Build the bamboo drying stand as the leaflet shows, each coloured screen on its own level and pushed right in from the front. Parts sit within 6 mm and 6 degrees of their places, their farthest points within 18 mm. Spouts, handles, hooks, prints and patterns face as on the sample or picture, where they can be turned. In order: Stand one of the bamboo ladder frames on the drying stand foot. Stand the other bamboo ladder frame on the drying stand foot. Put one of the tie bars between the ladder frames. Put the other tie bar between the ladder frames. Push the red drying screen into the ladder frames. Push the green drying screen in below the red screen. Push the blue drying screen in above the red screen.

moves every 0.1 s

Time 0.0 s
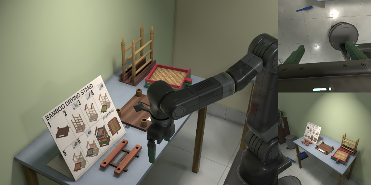C535 R517717479500600500546500589110e602637507

R501499501
B500498500
B501491500
B503482500
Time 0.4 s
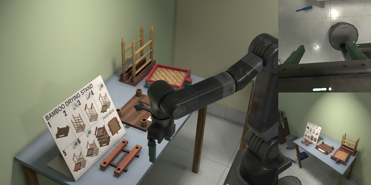C535 R517717481500600500546500589110e603637509

B505473500
B506465500
B507458500
B507451500
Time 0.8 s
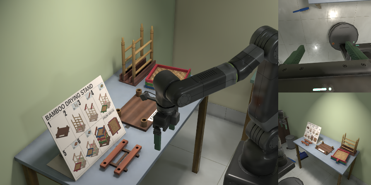C535 R522717497500600500546500589110e607637523

B508445500
R501500501 B509440500
B511436499
B511433499
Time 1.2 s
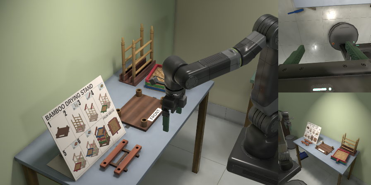C535 R531717523500600500546500589110e615637547

B511431500
B511431500
B511431500
B511433500
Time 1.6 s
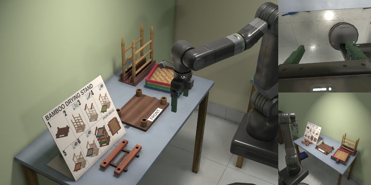C535 R540717551500600500546500589110e625637576

B510435500
B509439500
B509444500
B508450500
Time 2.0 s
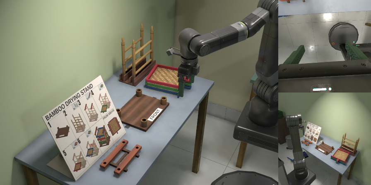C535 R549717576500600500546500589110e633637601

B507457499
B506464499
B504472500
B503480500
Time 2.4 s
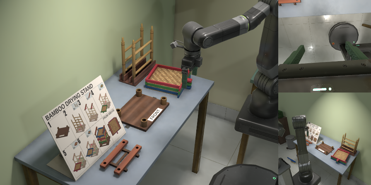C535 R554717591500600500546500589110e639637617

B502489500
hold
hold
hold
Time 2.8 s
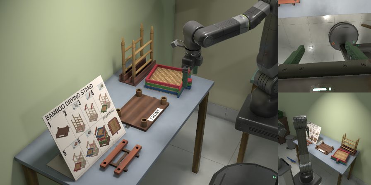C535 R554717592500600500546500589110e639637620

hold
hold
R498499509501498500460
R495499518502495501460
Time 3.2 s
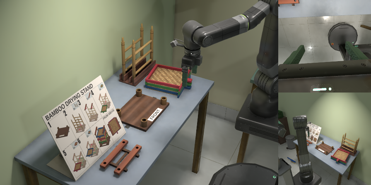C535 R554717593500600501545499589110e639637620

R491500531504491502460
R488499542506487502500
R486498549507485502460
R486498552508485502477
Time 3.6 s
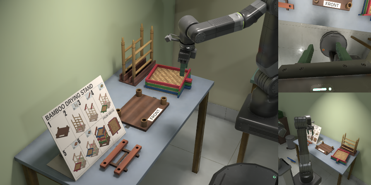C535 R548717612496600509526492596056e638637622

R486497554508484502500
R486496554508484502500
R487495554508484503500
R487495554508483503500
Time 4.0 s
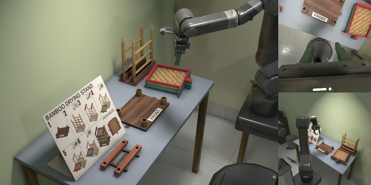C535 R542716632491598517506483598056e637637625

R488495554508483503500
R488497554508483503500
R488498554508484503500
R488500553508484502500
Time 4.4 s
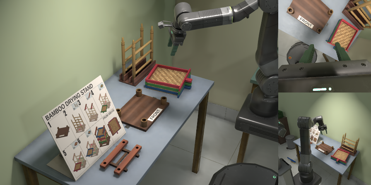C535 R536715658481595525480471594056e636637629

R488502553508484502500
R488504553507484503500
R488506553507484503500
R488508552507485503500
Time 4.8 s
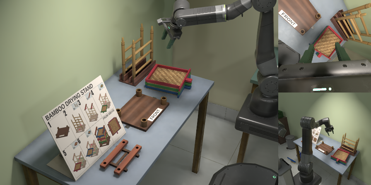C535 R530717681472591529460461583056e632638634

R487510551507486503500
R487512550507486503500
R487514550507486503500
R488515549507487503500
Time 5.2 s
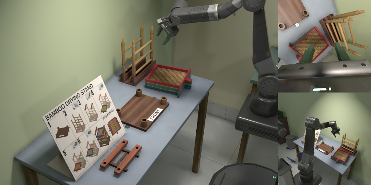C535 R525723702462587531445452569056e624641641

R487517548507487503500
R487519547506487502500
R487520547506488502500
R487521545506489503500
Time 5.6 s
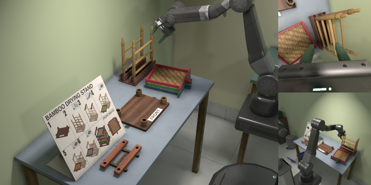C535 R519731723454583530435445553056e615647652

R488522541506490502500
R489521537505491502500
R491517527504493502500
R494512516503496501500
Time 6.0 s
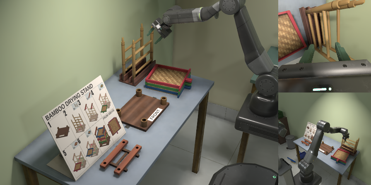C535 R514740737448580530431441541056e607654662

R497505506
hold
hold
hold
R501500499500499500500
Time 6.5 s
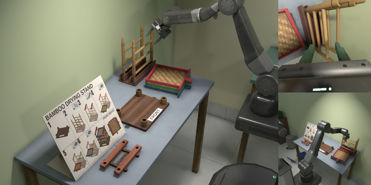C535 R513741738448580530431440540056e606655663

hold
R499502501
R496506504
R491514510
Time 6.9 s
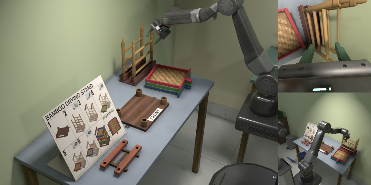C535 R512743739448580530430440540056e604656664

R486521515
R483528517
R482530515
R482529512
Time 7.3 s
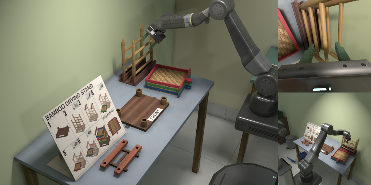C535 R506752745448580529430440540056e596665671

R482528510
R484523508500500501460
R489517506500500501460
R494509504501500500460
